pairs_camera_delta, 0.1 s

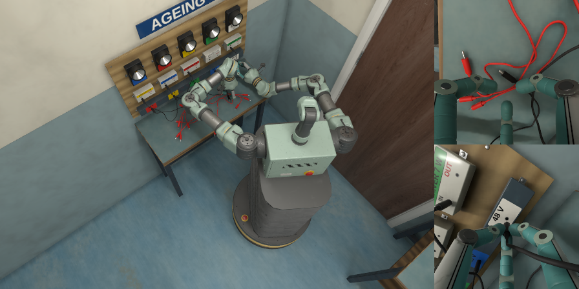R 135 -477 1794, -59 -71 38, 4 45 89, 5, tips 0 -11 147, 9 7 147, -9 5 146. L 71 -297 1770, 4 45 89, -99 -8 8, 30, tips 0 23 132, 20 -11 132, -20 -11 132. Base. Camera 2298, -3 -45 -89

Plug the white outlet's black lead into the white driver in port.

R: position x=-1 y=-3 z=+2 rotation rx=+0.5 ry=-0.9 rz=-0.4 grip=+12 thumb thumb_x=+0 thumb_y=+21 thumb_z=-13 index index_x=-26 index_y=-16 index_z=-21 middle middle_x=+25 middle_y=-15 middle_z=-20 | L: position x=+1 y=+3 z=+5 rotation rx=+0.1 ry=+2.7 rz=+5.7 grip=+1 thumb thumb_x=+0 thumb_y=+0 thumb_z=+0 index index_x=-1 index_y=+0 index_z=-1 middle middle_x=+0 middle_y=+0 middle_z=+0 | base forward=+0 left=+0 turn_left=+0.0
